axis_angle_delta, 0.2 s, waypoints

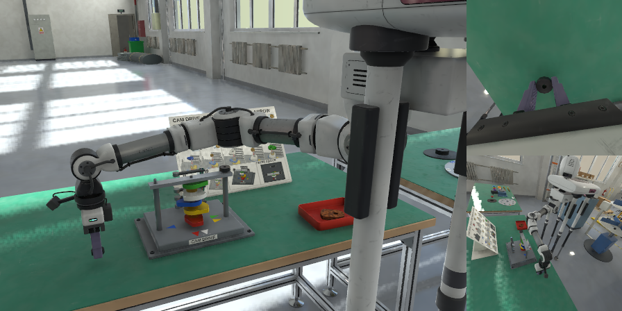R 667 463 864, -1 1 -100, 98 -20 -1, 30. Base. Camera -263 643 1383, 81 -51 -30, -54 -84 -2

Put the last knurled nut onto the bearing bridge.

position: 0.5 -2.7 5.1; rotation: 0.00 0.00 1.00 18.5; gripper: 1.5
base: 0.0 0.0 0.0
